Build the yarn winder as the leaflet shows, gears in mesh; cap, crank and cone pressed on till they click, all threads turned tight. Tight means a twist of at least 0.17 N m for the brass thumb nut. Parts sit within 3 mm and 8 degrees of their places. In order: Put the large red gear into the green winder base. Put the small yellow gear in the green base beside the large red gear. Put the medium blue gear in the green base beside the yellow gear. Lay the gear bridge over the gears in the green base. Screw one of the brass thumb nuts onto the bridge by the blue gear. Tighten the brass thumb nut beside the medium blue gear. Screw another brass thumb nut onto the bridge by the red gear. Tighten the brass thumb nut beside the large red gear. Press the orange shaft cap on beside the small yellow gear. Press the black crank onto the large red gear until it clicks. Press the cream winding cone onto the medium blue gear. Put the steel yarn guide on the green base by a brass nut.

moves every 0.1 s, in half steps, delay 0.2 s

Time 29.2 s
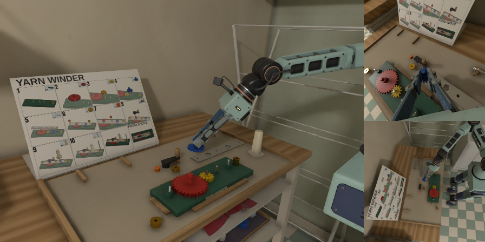C520 R519578430437578497494499600018e650507434

R538502443499474502500e537518476
R524500463499482502500
R510502483
R503502495
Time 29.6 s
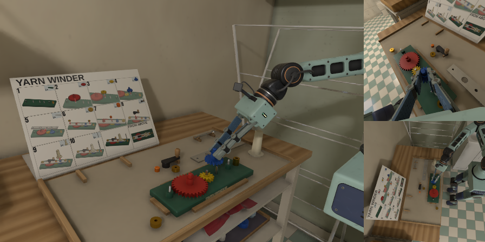C520 R530578413438576481470499595018e661510427

hold
hold
R500502500
R500506500
R500508500500502500500
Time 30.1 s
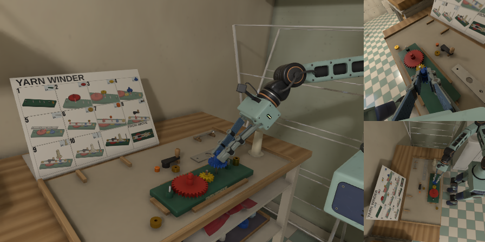C520 R532579411438576478466500594018e662511426

R500508500
R500508500
R500508500
R500510500
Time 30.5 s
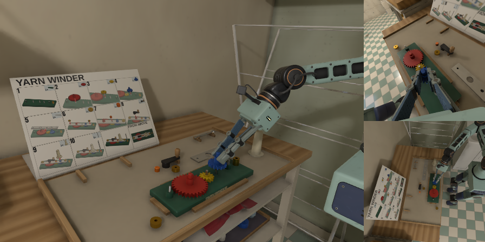C520 R532580411438576479467500595018e662511426

R500514500
R500512500
R500510500
R500512500
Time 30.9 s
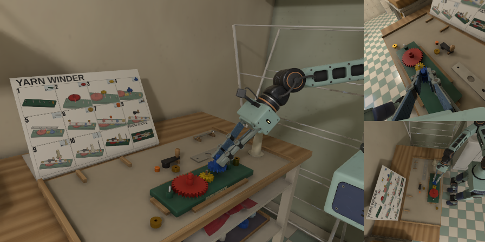C520 R532582411438576479467500595018e662512426

R500512500
R500512500
R500512500
R500510500
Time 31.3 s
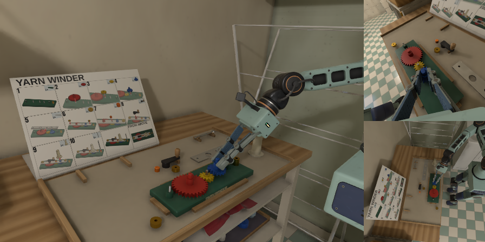C520 R532585411438576479467500595018e661514427

R500506500
R500504500
hold
hold
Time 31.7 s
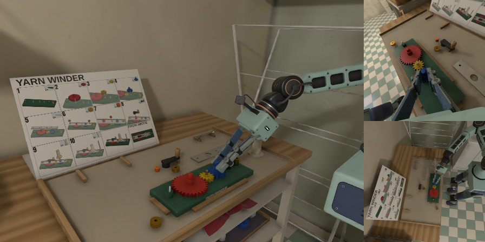C520 R532587411438576479467500594018e661514427

R500502500500500500513
hold
hold
hold
R500496500
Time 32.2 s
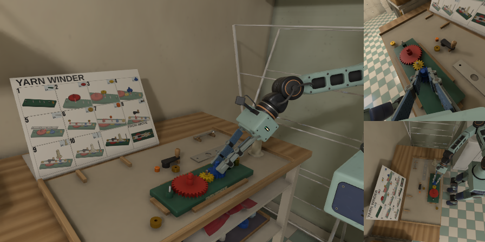C520 R532587411438576479467500594023e661515427

R502486500e504496499
R502472501500502498500
R503454505497506497500
R505450511490514492503e503464497
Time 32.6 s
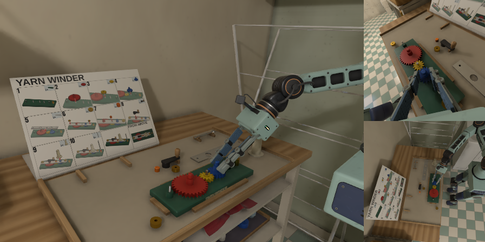C520 R532586411438576479467500594032e662514427

R505464521482526484500e489460505
R503482530474540478505e478454512
R503494538469552473500e466446514
R504498542466560469500e461440516
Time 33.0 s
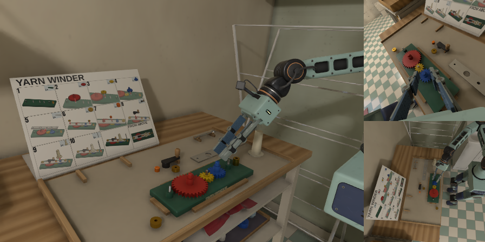C520 R533577414441578480478509597035e661506427

R507502544468564469503e458440514
R505502546470568468505e456442513
R507502544472568470500
R507500544474568471503
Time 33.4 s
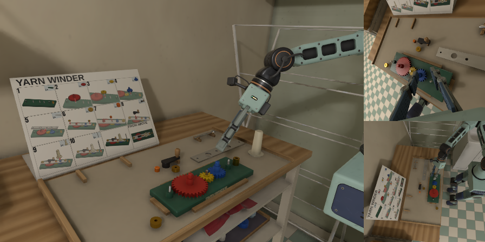C520 R534576423452586483525532591040e653494430

R505500544479570472500
R505500544481572472500
R507500544483572473500
R507500544486572475505e446456499
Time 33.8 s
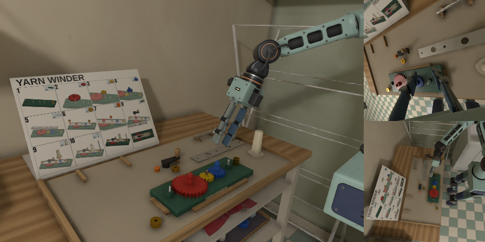C520 R535576432464593488573536558045e643482431

R505500544488574474500e444462499
R505500544490576476500
R505500544494576477500
R507500544496574476505
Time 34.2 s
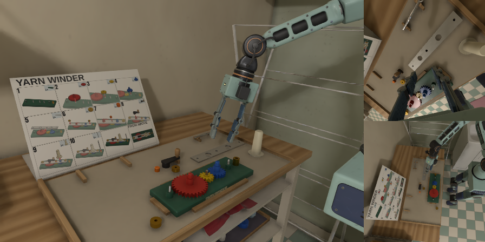C520 R537577442478597492597523506050e630472431

R507500544499574478500
R506502540500570482500e446484499
R504510534503558485500e455496503
R504526526503542489500
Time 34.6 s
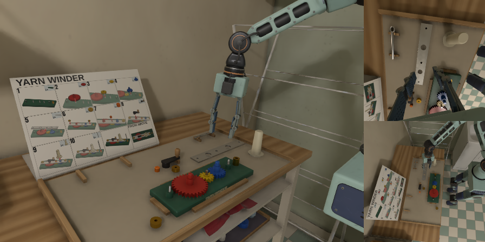C520 R538577451492600497587505451055e617464430

R501546512502522493500
R501554504501510498500
R500544502
R500528500
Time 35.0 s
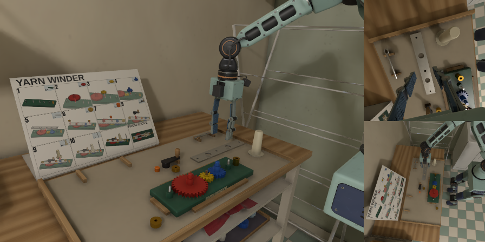C520 R538582457500600499567499426055e608466431

hold
hold
hold
R502512501
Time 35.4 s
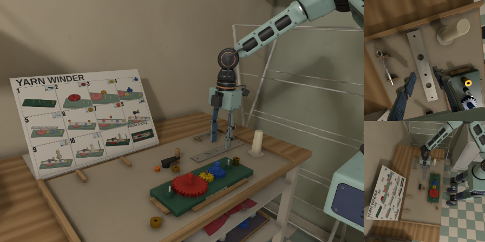C520 R538589457500600500566499424055e606469433

R502522501500500500497
R500526500
R500524500
R500516500
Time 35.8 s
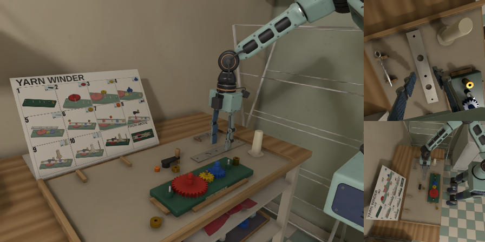C520 R539591457500600500566499425055e606470434

R500506500
hold
R500500500502498500478
hold
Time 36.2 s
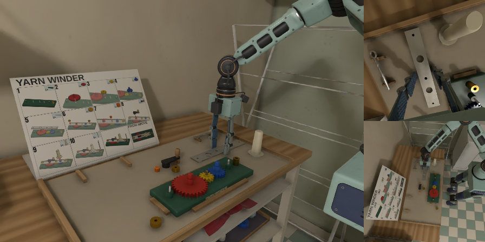C520 R539595457500600500566499424052e605472435

R500502500500500500500
hold
hold
hold
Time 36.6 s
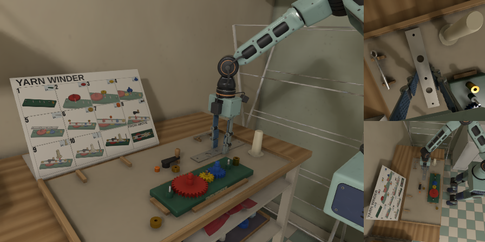C520 R539595457500600500566500425040e605472435

hold
hold
R500492500
R500480500
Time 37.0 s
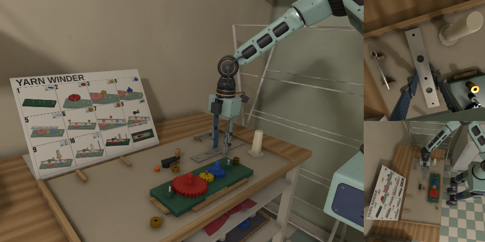C520 R539595457500600500566500425039e605472435

R500458500
R500440498e519472485
R499434496500496500500
R499440494500488500500
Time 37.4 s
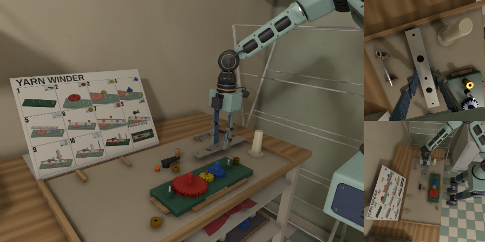C520 R539589457500600500566500425039e606469433

R494458483498472500500
R489476470498454500500
R484492461500438498500
R483498455500426498500
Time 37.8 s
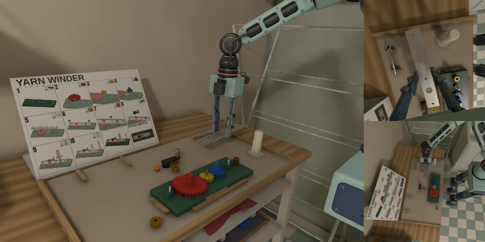C520 R538578454500600500577500436039e610463430

R482500451500422500500e504514507
R481500449498422500500e504516509
R482500451498422500500e500514508
R481500449500420500500e496514509
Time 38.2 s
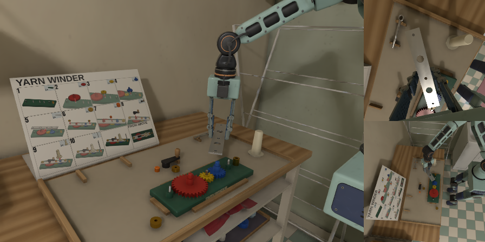C520 R534577444500600500599500486039e610464431

R481500449500420500500e494516510
R482498451498422500500e490516511
R481500449498422500500e488518511
R481500449500420500500e486518510
